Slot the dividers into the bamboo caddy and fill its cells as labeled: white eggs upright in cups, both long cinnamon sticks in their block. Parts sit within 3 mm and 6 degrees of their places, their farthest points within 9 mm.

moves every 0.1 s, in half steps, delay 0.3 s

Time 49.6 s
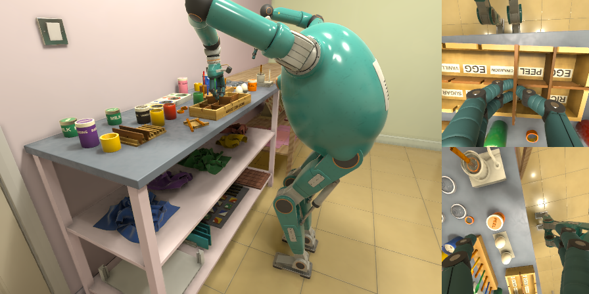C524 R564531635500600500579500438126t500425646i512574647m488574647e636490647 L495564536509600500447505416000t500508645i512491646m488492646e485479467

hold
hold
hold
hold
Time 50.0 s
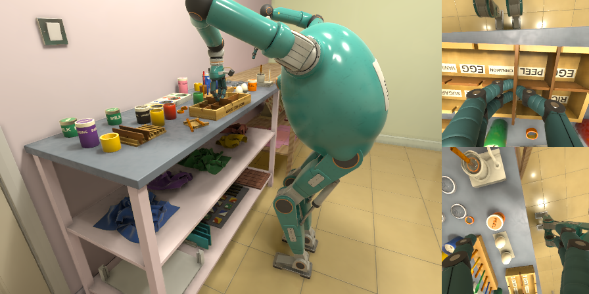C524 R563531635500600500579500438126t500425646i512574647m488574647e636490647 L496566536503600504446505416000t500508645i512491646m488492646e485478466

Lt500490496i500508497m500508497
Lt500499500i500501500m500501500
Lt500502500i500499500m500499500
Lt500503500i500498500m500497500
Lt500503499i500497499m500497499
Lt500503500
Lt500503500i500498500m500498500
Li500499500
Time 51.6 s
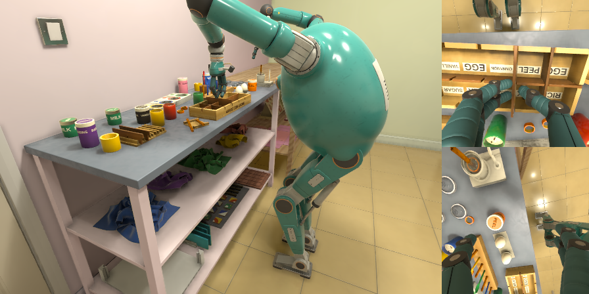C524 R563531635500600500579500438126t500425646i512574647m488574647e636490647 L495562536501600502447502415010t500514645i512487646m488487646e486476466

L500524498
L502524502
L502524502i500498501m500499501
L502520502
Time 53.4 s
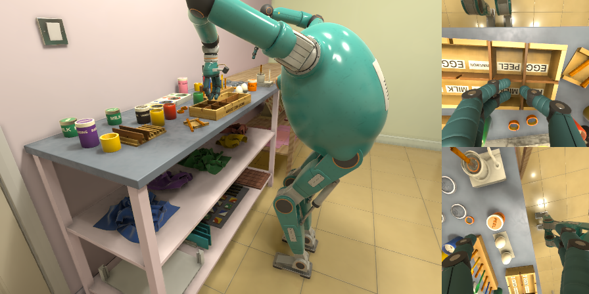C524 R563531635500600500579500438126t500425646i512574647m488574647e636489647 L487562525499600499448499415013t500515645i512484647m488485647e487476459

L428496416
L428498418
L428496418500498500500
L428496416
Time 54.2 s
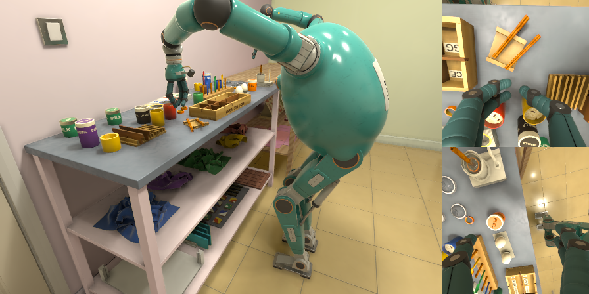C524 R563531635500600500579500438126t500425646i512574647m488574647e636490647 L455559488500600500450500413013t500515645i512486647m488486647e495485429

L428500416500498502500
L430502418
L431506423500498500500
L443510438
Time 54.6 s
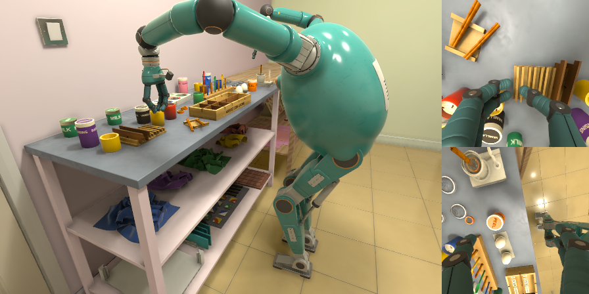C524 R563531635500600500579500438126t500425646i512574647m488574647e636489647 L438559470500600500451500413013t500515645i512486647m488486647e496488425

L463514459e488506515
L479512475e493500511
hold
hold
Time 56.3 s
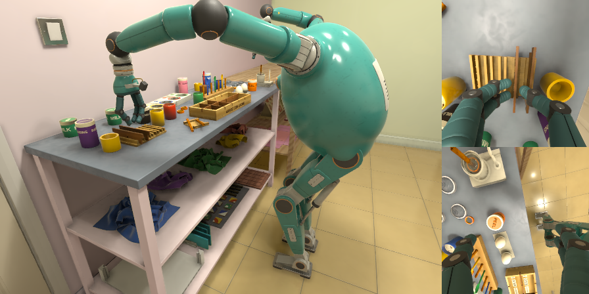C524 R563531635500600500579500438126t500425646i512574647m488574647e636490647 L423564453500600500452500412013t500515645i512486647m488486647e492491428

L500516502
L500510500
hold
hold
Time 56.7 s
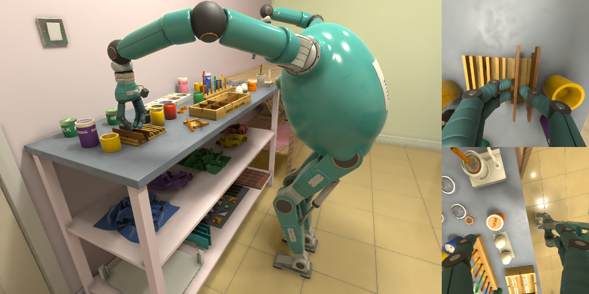C524 R563531635500600500579500438126t500425646i512574647m488574647e636490647 L423569453500600500452500412013t500515645i512486647m488486647e492492428

hold
Lt500495500i500506500m500506500
hold
Lm500506500
Lt500495500i500506499m500506499
Lt500499499i500501499m500502499
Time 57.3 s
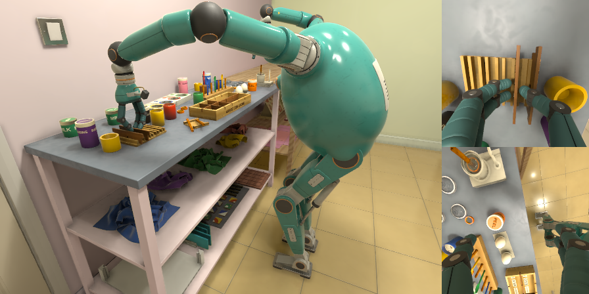C524 R563531635500600500579500438126t500425646i512574647m488574647e636490647 L423570453500600500452500412011t500515645i512487647m488487647e492493429

Lt500492496i500507497m500506497
Lt500484492i500512494m500512494
Lt500480489i500516492m500516492
Li500515493
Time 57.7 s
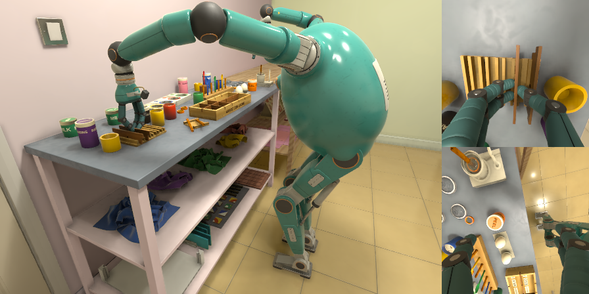C524 R563531635500600500579500438126t500425646i512574647m488574647e636490647 L423569453500600500452500412002t500511646i512491647m488492647e492493429

hold
hold
L500482500
L502464502
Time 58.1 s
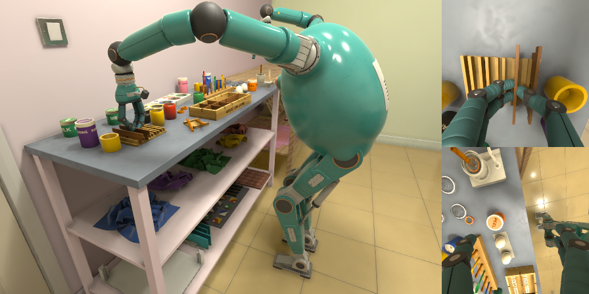C524 R563531635500600500579500438126t500425646i512574647m488574647e636490647 L423570453500600500452500412000t500509644i512492646m488492646e492493429

L507454509
L518452520
L531454540498500498500
L545460560
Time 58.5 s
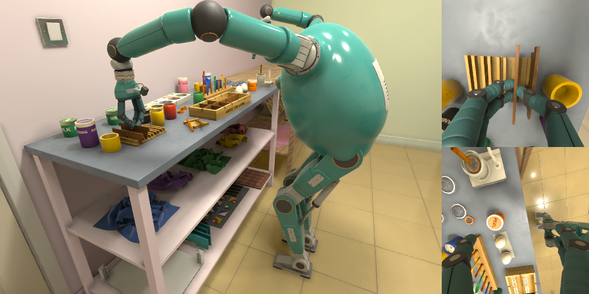C524 R563531635500600500579500438126t500425646i512574647m488574647e636490647 L424566453500600500452500412000t500509644i512492646m488492646e492492428

L555468572500502498500
L563474577501502496500e508480501
L564482581
L564486583501500496500
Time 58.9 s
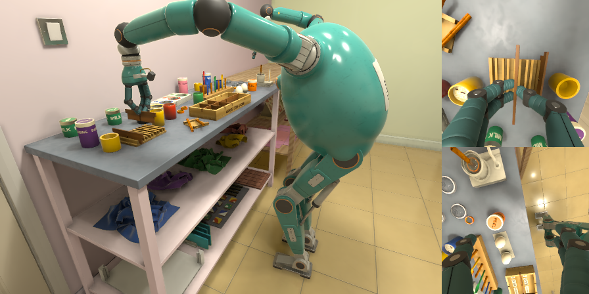C524 R563531635500600500579500438126t500425646i512574647m488574647e636490647 L430556461500600499452500412000t500509644i512492646m488492646e495488426

L564490581
L564492583502502496500
L564494581501502496500e490480531
L562494581501502496500e489476539
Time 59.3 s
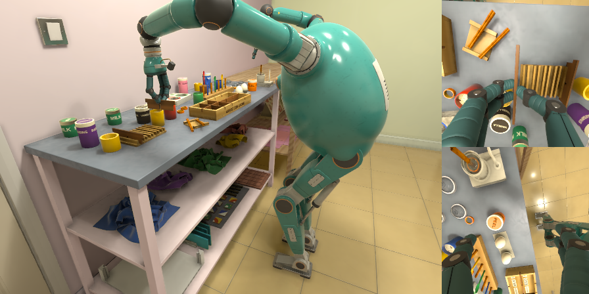C524 R563531635500600500579500438126t500425646i512574647m488574647e636489647 L444551479502600499451500413000t500509644i512492646m488492646e495485427

L564494583
L564496581501502496500
L564496581
L564496583501500496500
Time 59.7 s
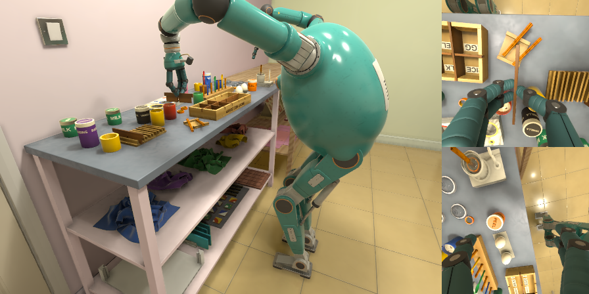C524 R563531635500600500579500438126t500425646i512574647m488574647e636490647 L459550497504600499450502413000t500509644i512492646m488492646e493481434

L564496583501500496500e490476563
L564498581502502496500e493474568
L564498581
L562500581500502498500
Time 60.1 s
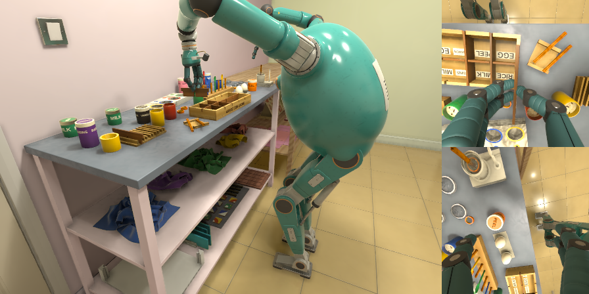C524 R563531635500600500579500438126t500425646i512574647m488574647e636490647 L473549515507600499450502414000t500509644i512492646m488492646e490477446

L564506581501502496500
L564510581
L557516574
L548524563500500498500
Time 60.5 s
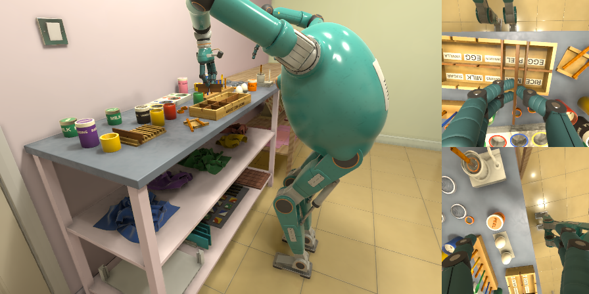C524 R563531635500600500579500438126t500425646i512574647m488574647e636489647 L487548533508600499449503414000t500509644i512492646m488492646e489472462

L531530540
L514530518e501506524
L503518504
hold
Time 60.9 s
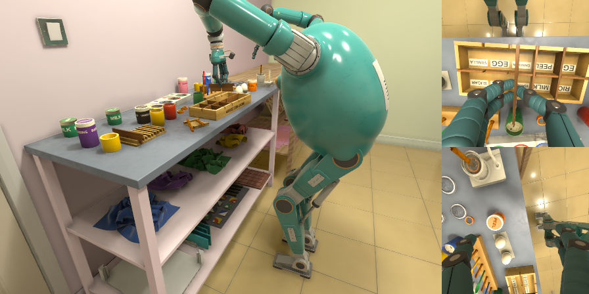C524 R563531635500600500579500438126t500425646i512574647m488574647e636489647 L500552549510599499448504414000t500509644i512492646m488492646e489471479

hold
hold
hold
hold
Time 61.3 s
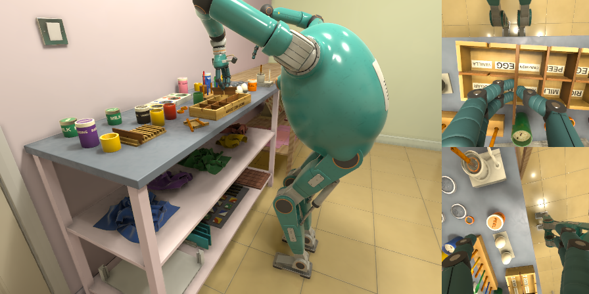C524 R563530635500600500579500438126t500425646i512574647m488574647e636490647 L502556552510599499449505414000t500509644i512492646m488492646e489472483

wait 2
L506508497501502496500
L511516495499502494500
L508520497497500494500
L502520498495500493500
L498520500495500493500
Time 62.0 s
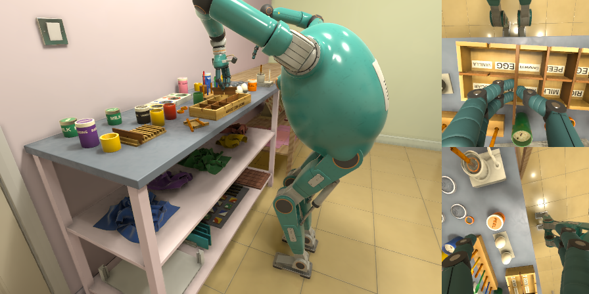C524 R563531635500600500579500438126t500425646i512574647m488574647e636490647 L502557551512599499448505415000t500509644i512492646m488492646e489473482

L498518502497500494500
L500514502497500496500
L498508500
L498506502502500502500
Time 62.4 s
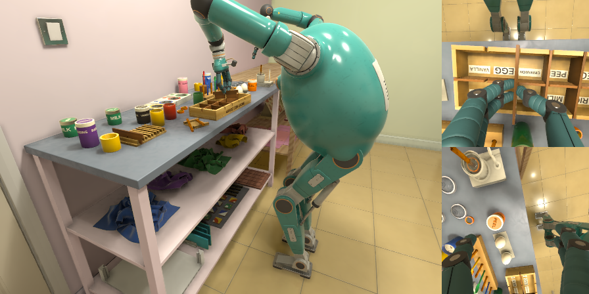C524 R563531635500600500579500438126t500425646i512574647m488574647e636490647 L503561551517599496448505415000t500509644i512492646m488492646e487476484

L496506501503500504500
L498506500505500509500
L502508498508500513500
L504510497510500515500
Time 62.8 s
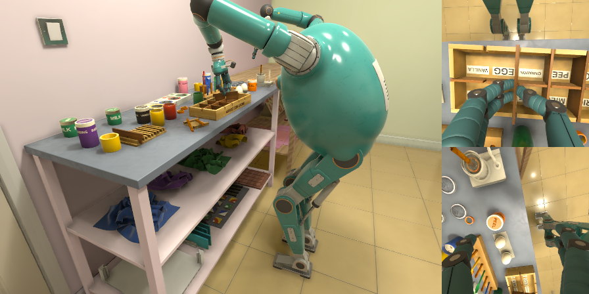C524 R563531635500600500579500438126t500425646i512574647m488574647e636490647 L503563551518598495448505415000t500508644i512492646m488492646e487478485

L507510495510500515500
L506510497508500513500
L504510497
L502508498502500502500t500483491i500516493m500516492
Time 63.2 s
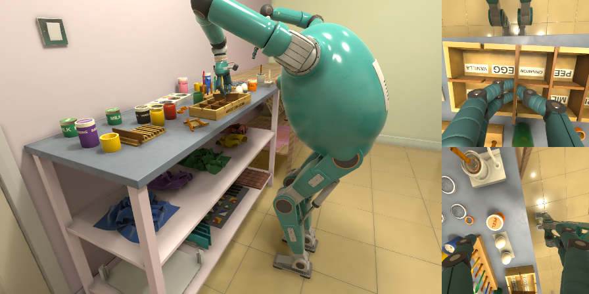C524 R563531635500600500579500438126t500425646i512574647m488574647e636490647 L504564551510600500448505415000t500508644i512492646m488492646e488475484

hold
hold
hold
hold
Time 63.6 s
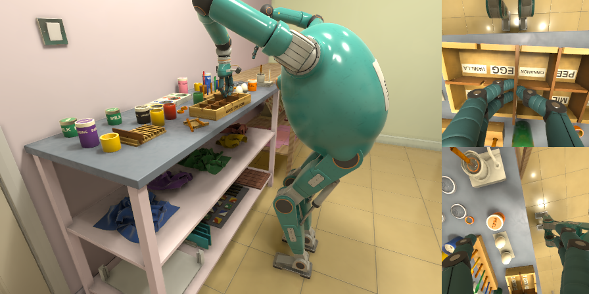C524 R564531635500600500579500438126t500425646i512574647m488574647e636490647 L504566550504600504447506415000t500508644i512492646m488492646e489473483

Lt500491496i500508497m500508497
Lt500499500i500501500m500501500
Lt500501500i500499500m500499500
Lt500502500i500497500m500497500
Lt500503500i500497500m500497500
hold
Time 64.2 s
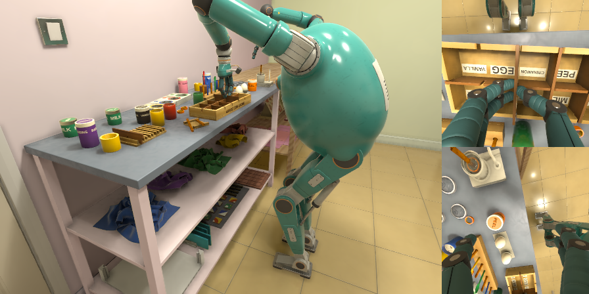C524 R563531635500600500579500438126t500425646i512574647m488574647e636490647 L504566550503600505447506415000t500509644i512492646m488492646e489473483

Lt500502500i500498500
hold
hold
hold
L500494500
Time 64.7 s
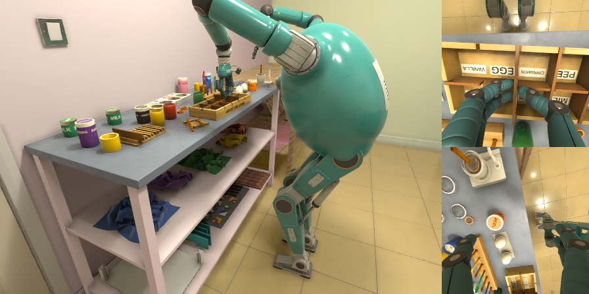C524 R563531635500600500579500438126t500425646i512574647m488574647e636490647 L504566550504600505447506415008t500513645i512488647m488488647e489473483

L500484500
L498478498498500502500i500499500m500498500
L498476498493500505500t500501501i500498500
L495482493491500505500t500502501m500498500
L492492487493498505500
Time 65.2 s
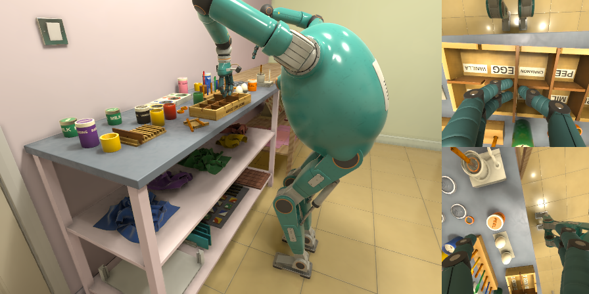C524 R563531635500600500579500438126t500425646i512574647m488574647e636490647 L504564550503600504447505415008t500513645i512488647m488488647e489473483

L490504485496498503500m500499500
L495516491498500502500
L500522498
L502522502
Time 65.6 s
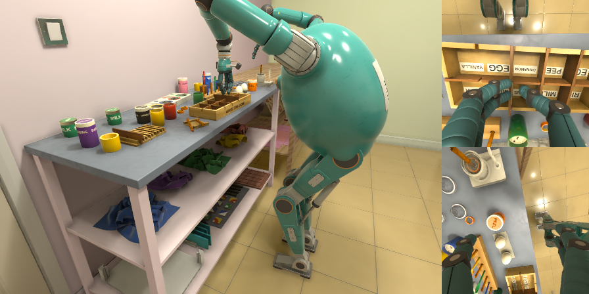C524 R563531635500600500579500438126t500425646i512574647m488574647e636490647 L503561548499600499448499415011t500515645i512486647m488486647e491470483

L502524502
L502522502
L502518502i500498501m500498501
Lm500498501
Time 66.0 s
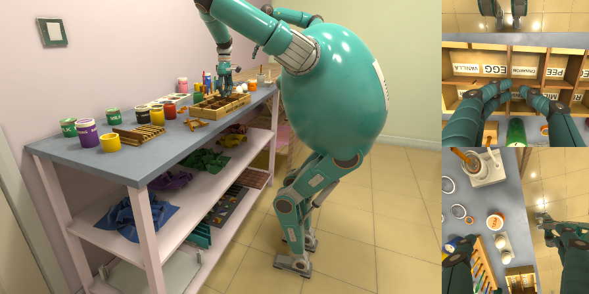C524 R564531635500600500579500438126t500425646i512574647m488574647e636490647 L503565548499600499448499415011t500515645i512487646m488487646e490472484

hold
Li500497501m500497501
hold
L500502500i500496502
L498490498m500496501
L488480486i500496502m500496501e503486476
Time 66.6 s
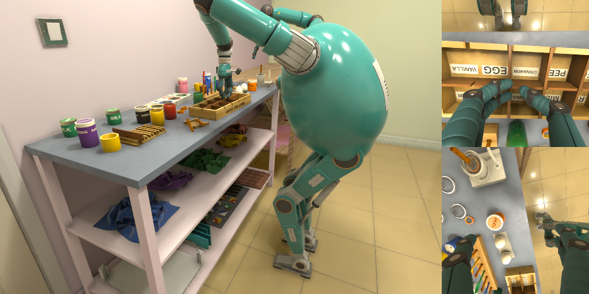C524 R564531635500600500579500438126t500425646i512574647m488574647e636490647 L503566548499600499448498415010t500515645i512487646m488487646e490472485

L472478466i500499500m500500501
L455484444i500501499m500501500
L441490426i500502499
L432492417500498500500m500501499
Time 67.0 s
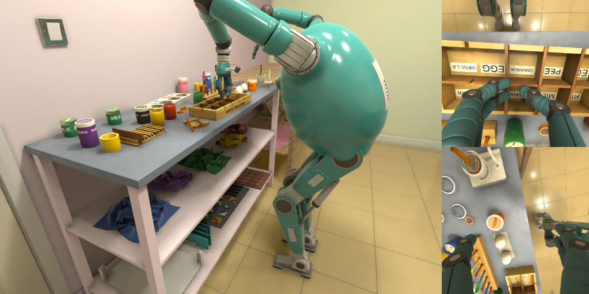C524 R563531635500600500579500438126t500425646i512574647m488574647e636490647 L501563546499600499448498415014t500515646i512484648m488484647e490471483

L430494414
L430494414
L432496415500498500500e511518417
L432496417e516516423
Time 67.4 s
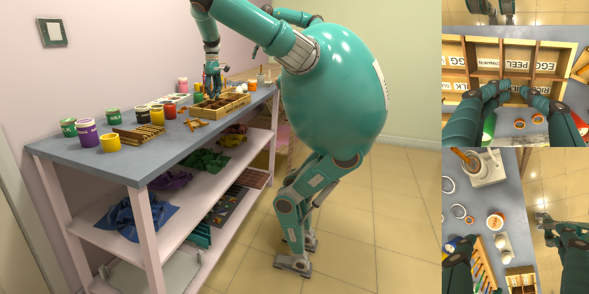C524 R563531635500600500579500438126t500425646i512574647m488574647e636490647 L490561532499600499448499414013t500515646i512485647m488485647e488472465

L430496416e517518430
L430498414
L432498417498498500500
L432498417e513534447
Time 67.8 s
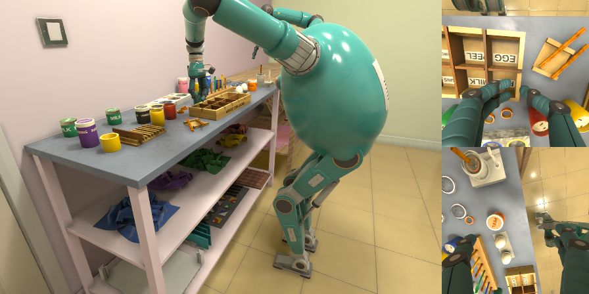C524 R563531635500600500579500438126t500425646i512574647m488574647e636490647 L472560511500600500449500414013t500515646i512485647m488485646e490477445

L430496414500498500500
L430498414
L432498417
L430498416500498500500
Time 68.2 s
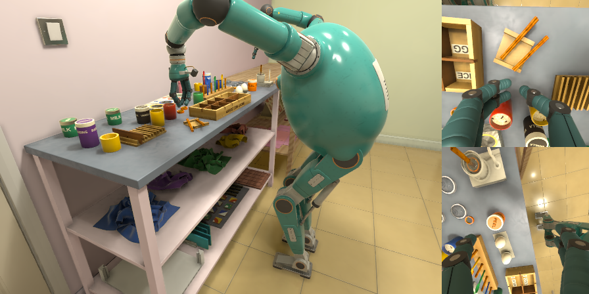C524 R563531635500600500579500438126t500425646i512574647m488574647e636490647 L457560492500600499450500413013t500515646i512485647m488485646e494483432

L430498416
L430500416e500504498
L432502417
L434502419498498502500
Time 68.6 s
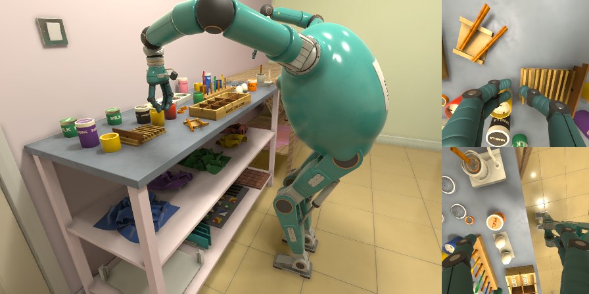C524 R563531635500600500579500438126t500425646i512574647m488574647e636490647 L442559473501600500451501413013t500515646i512485647m488485646e496487425

L436506421
L448510437
L463514455
L479510477
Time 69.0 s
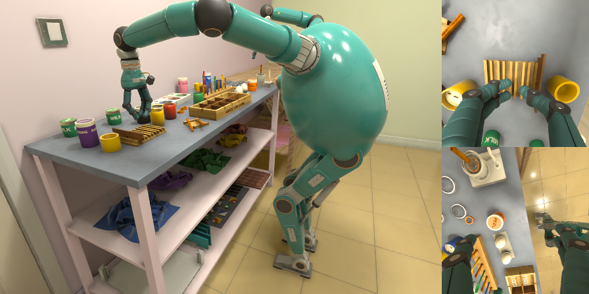C524 R563531635500600500579500438126t500425646i512574647m488574647e636489647 L427560455501600500452500412013t500515646i512485647m488485646e495489426

L491504491
hold
hold
hold
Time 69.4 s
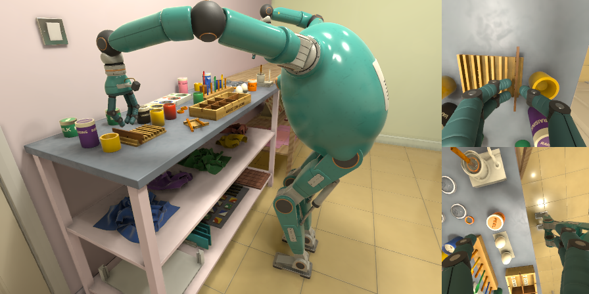C524 R563531635500600500579500438126t500425646i512574647m488574647e636489647 L420562446500600500452500412013t500515646i512485647m488485646e491492429

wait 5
L502508500
L502514500502498500500
L500522500
L500524502500500500500
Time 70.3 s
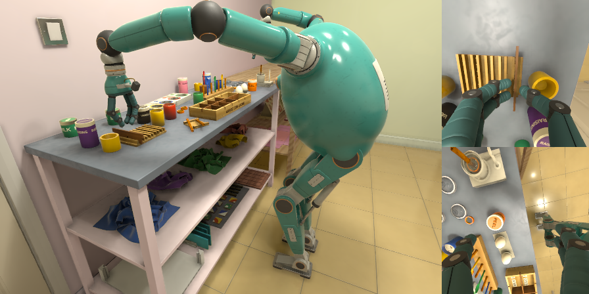C524 R563531635500600500579500438126t500425646i512574647m488574647e636489647 L420562446500600500452500412013t500515646i512485647m488485646e491492429

L502524502
L500522500
L500516500
L500510500
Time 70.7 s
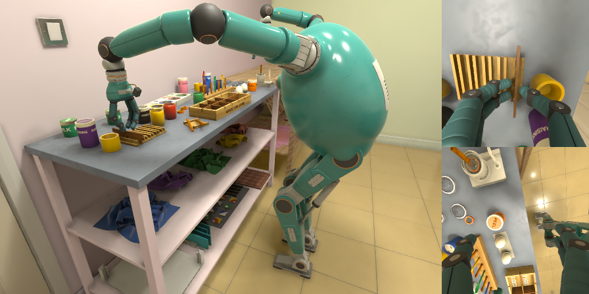C524 R563531635500600500579500438126t500425646i512574647m488574647e636489647 L420567446500600500453500412013t500515646i512485647m488485646e491493429

hold
hold
hold
Lt500495500i500505500m500504500
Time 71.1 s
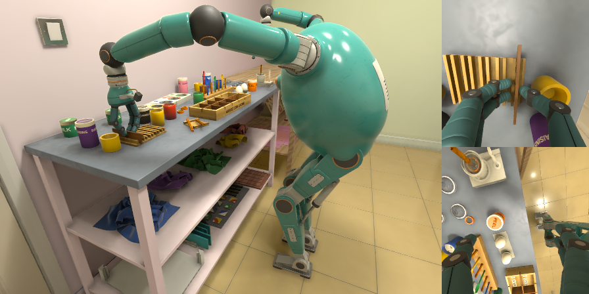C524 R563531635500600500579500438126t500425646i512574647m488574647e636489647 L420570446500600500453500412013t500515646i512485647m488485646e490495429

hold
Lt500495500i500505500m500504500
Lt500495500i500506500m500504500
Lt500495500i500506500m500504500
Lt500500499i500501499m500505500
Lt500495498i500505498m500503499
